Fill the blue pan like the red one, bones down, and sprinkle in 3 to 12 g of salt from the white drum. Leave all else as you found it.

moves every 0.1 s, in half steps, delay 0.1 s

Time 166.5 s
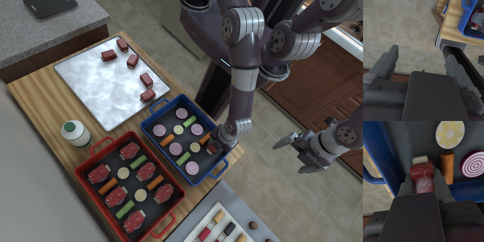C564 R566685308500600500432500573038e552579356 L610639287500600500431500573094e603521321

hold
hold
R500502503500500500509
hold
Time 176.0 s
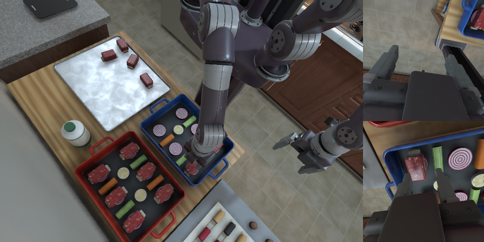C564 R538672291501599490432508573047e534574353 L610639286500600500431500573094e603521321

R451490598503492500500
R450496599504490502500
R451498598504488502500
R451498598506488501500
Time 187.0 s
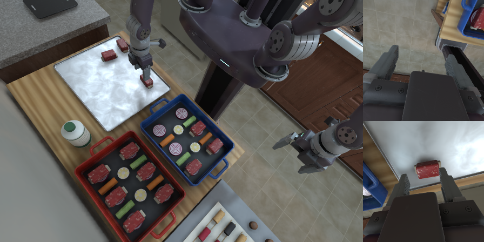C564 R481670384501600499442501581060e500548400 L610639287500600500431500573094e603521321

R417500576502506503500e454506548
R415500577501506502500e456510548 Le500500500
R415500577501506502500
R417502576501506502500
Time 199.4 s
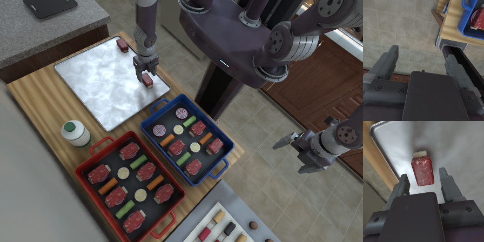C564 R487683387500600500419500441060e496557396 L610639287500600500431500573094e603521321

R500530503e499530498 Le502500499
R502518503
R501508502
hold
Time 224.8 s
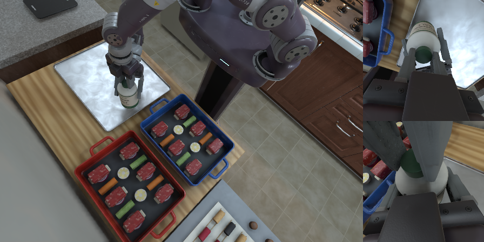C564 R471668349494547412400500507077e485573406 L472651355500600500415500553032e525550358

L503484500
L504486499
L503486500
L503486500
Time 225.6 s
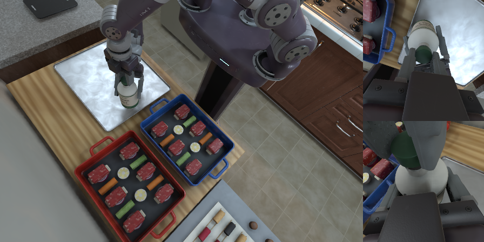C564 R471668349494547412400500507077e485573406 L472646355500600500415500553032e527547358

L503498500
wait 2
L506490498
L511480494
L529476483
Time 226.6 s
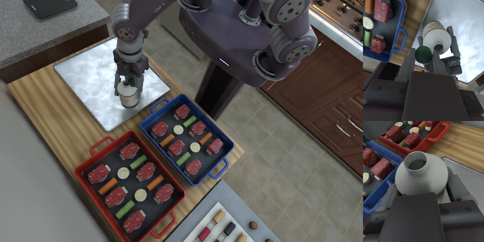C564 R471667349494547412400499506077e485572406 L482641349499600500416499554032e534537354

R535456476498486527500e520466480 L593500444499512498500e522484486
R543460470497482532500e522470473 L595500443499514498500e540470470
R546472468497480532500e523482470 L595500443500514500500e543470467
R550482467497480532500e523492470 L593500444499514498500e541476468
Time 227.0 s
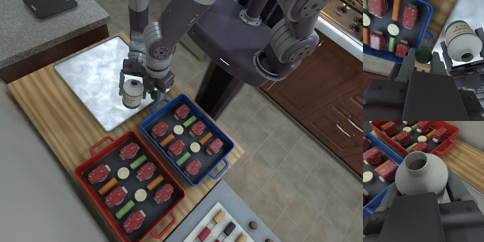C564 R478659344494544411402480496077e490566403 L502641337499600500421499561032e544529348

R552488466496480531500e525500466 L592500445499514498500e541480468
R552492466496480531500 L593500444499514498500e542482466
R553492464495480534500 L593502444499514498500
R551492464495480534500 L592502445499514498500
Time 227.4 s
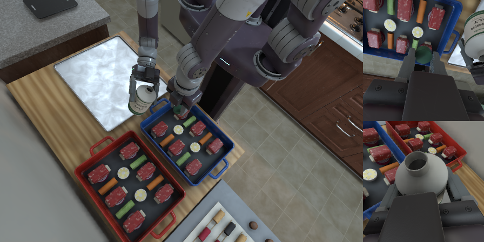C564 R489657337497541409411457483077e496565396 L522642325499600500428499569032e554524340

R548490464494480532500 L593502447499514498500
R542492463494484532500 L590500447499514498500
R537494462493486533500 L592500445499514498500
R532494463492486536500e517510457 L592502445499514498500e527498482
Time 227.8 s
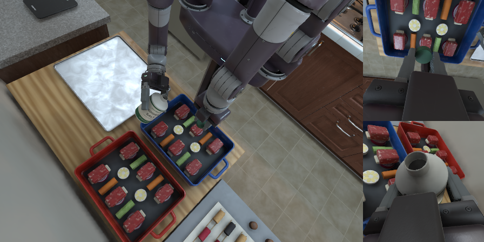C564 R500655328500536407429435474077e504566391 L542642314499600501436499577032e564521333

R528494464492488536500 L592502445498514497500
R525496463492490536500 L590502444499514498500
R523496465492492536500 L593500444499512498500
R522496466492492536500 L587500449499510498500
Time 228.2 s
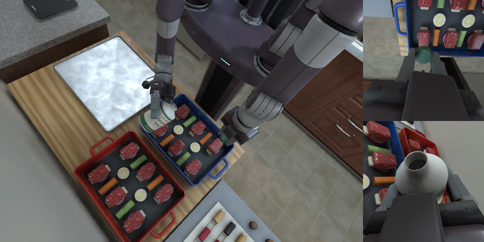C564 R506655319500531405452417473077e510569383 L562643301499600501444499583032e576521325

R522496466492492536500 L580500454499508498500
R522494466492494536500 L562500463
R522494466492494536500 L542500476498502497500
R525494466491492537500 L522500489
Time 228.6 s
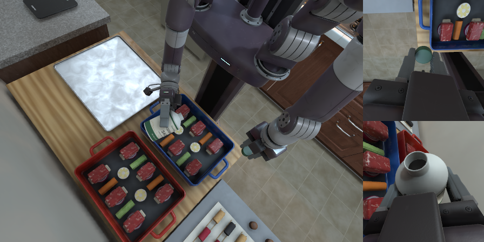C564 R512654311498524403478405477077e516573380 L579643292499600501449499586032e586522319

R526494468491492537500 L508498497
R527492469492494536500
R527490469492494536500
R528488471492494536500 L500498503
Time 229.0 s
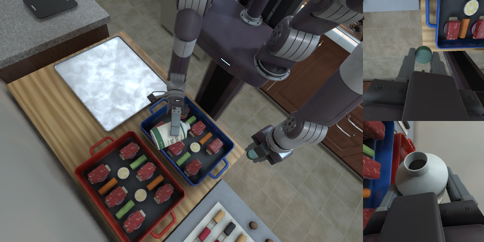C564 R518653303497517401507402483077e522577377 L582643290500600500449500586032e587523319

R529488473491496537500
R529488475489496536500
R530488477489494536500
R531488479489494536500
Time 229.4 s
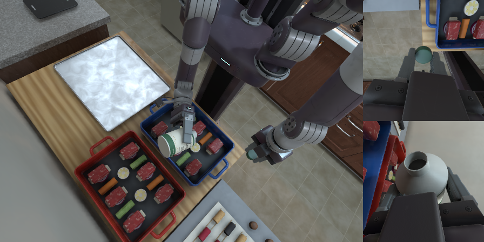C564 R524651296497509400535407491077e527581374 L582643290500600500449500586032e587523319

R531486479489494536500
R534488479489494536500
R534488479489494536500
R534488482487494535500
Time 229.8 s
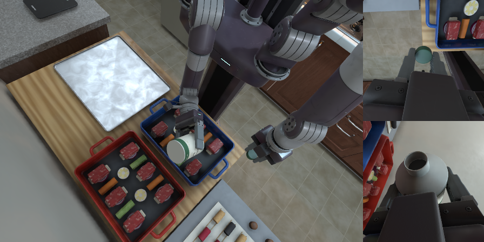C564 R532649291500500400559419500077e531585373 L582643290500600500449500586032e587523319

R533488485487494535500
R531488491487496535500
R524488499485498534500
R519486508484500535500
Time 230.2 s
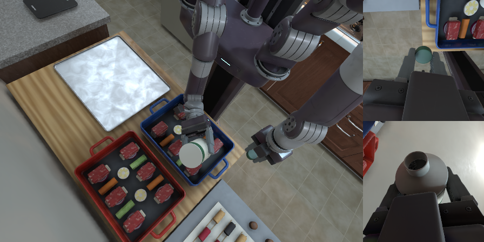C564 R539647287505490401578439510077e534589371 L582643290500600500449500586032e587523319

R511484517484502535500
R499488528487504530500
R486488538488506524500
R470492546492508516500
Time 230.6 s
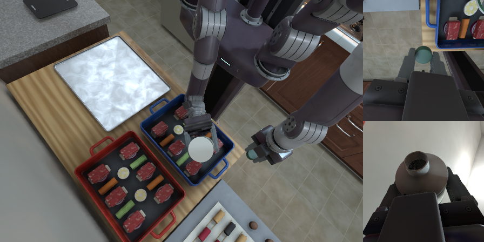C564 R541644290507481402592462514077e535592372 L582643290500600500449500586032e587523319

R459496552496510505500
R454496552497510500500
R453498554499512498500
R453498554500512500500
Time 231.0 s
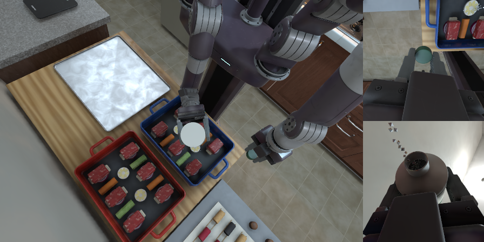C564 R533643300502478403595469509077e531591375 L582643290500600500449500586032e587523319

R454496555500512500500
R453498554499512498500e480494503 Le501500502
R451498555498514497500e478496501 Le502500503
R454500542500512487500
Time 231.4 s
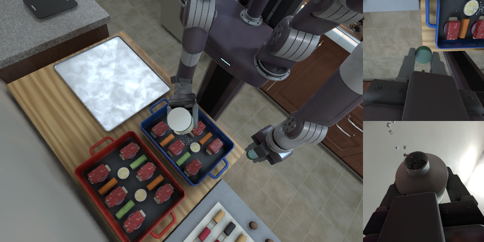C564 R522643311493478403595469500077e527589377 L582643290500600500449500586032e587523319

R459506529505506474500
R465510519506504465500
R471510512507504462500
R477512510506502465500
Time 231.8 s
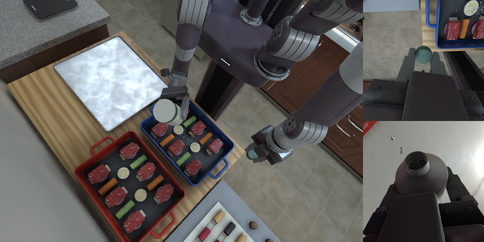C564 R513645318484483403589454494077e522587379 L582643290500600500449500586032e587523319

R482508509504502472500
R488504507502502483500
hold
hold
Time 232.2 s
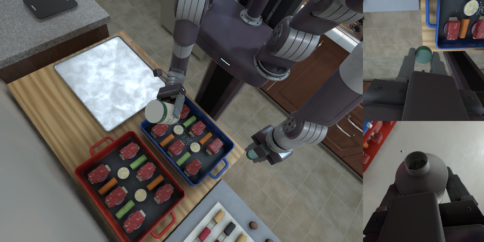C564 R509647319480491402577437490077e521584379 L582643290500600500449500586032e587523319

hold
hold
hold
R499498506 L498498507
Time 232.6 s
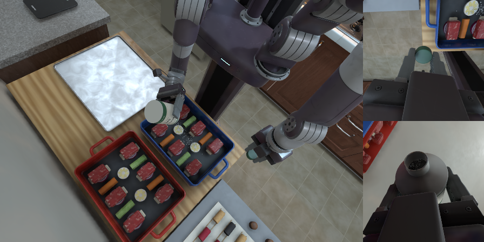C564 R509647319480491402577437490077e521584379 L582643290500600500449500586032e587523319

hold
hold
hold
R505494504499500508500
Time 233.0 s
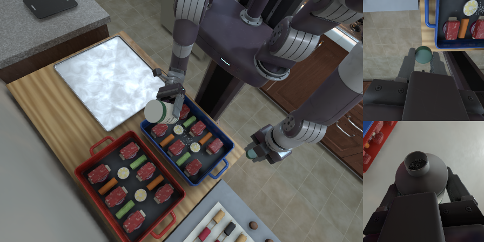C564 R509647319480491402577437490077e520584379 L581643290500600500449500586032e587523319

R511490502497500520500
R517488499495498526500
R522486499494498532500
R523486497494498535500
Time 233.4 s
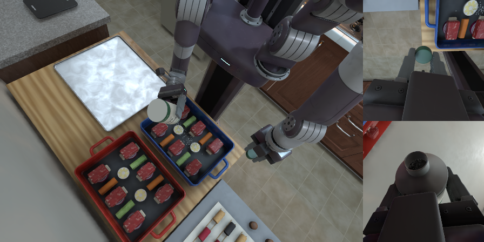C564 R511646319482487403584447492077e522585379 L581643290500600500449500586032e587523319

R528486494493498533500
R535488483492496529500
R541494474494492522500
R543496464497490510500
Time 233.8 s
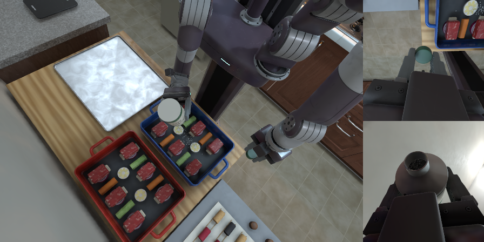C564 R517643316488478403595469495077e525588378 L581643290500600500449500586032e587523319

R543496457500488503500
R543498454500488500500
R543500454500488500500
R543500457500490500500
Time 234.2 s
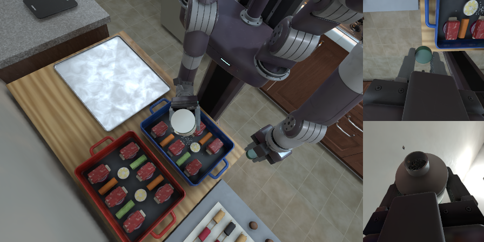C564 R527643307497475403596473504077e529590375 L581643290500600500449500586032e587523319

R543498457502490499500
R534500459504490492500
R525502463508490484500
R509506476512492476500
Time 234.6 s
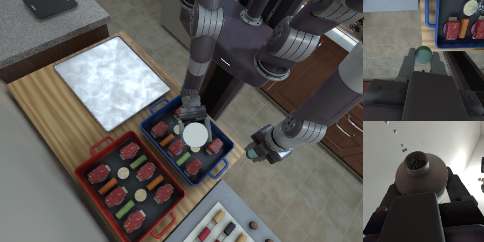C564 R536643297504476403595471511077e533591372 L581643290500600500449500586032e587523319

R495508484513494470500
R490508487513496468500
R492508489513498468500
R494508492511498472500
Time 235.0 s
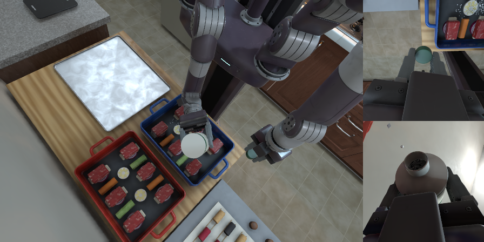C564 R537645292505485401586451512077e533589371 L581643290500600500449500586032e587523319

R496508495509498478500
R497504500504500489500
hold
hold
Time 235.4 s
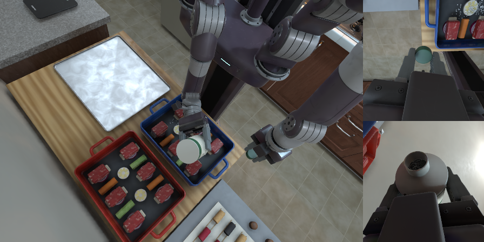C564 R536647290504491400577437509077e533588370 L581643290500600500449500586032e587523319

R501496502500500500500
hold
R500498503
hold
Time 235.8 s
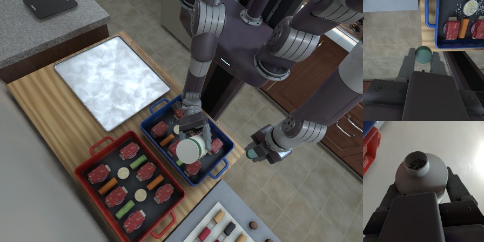C564 R536647290503491400577437508077e533588370 L581643290500600500449500586032e587523319

hold
hold
R491498512501502494500
R477500523504504489500
